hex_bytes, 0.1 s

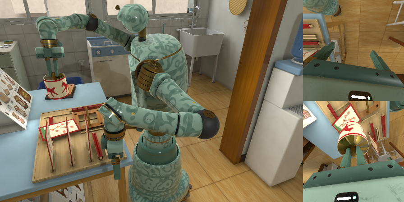R -456 364 917, 5 97 -25, 99 -1 15, 17. L -112 542 535, -1 100 1, 15 1 -99, 110. Base. Camera 717, 1 48 88, 100 -2 0

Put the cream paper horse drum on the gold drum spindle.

92E78978C8298128C5FFF800800800800800800000800800800
